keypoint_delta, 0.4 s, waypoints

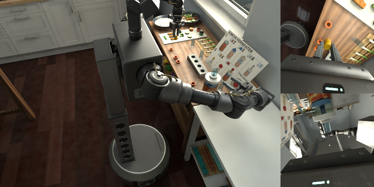R 493 884 870, -55 0 83, -83 0 -55, 60. L 243 915 1454, 0 100 0, 89 0 46, 24. Base. Camera 1099, -4 74 67, 100 5 0

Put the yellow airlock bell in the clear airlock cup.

R500500501 L553461359495500493506500510
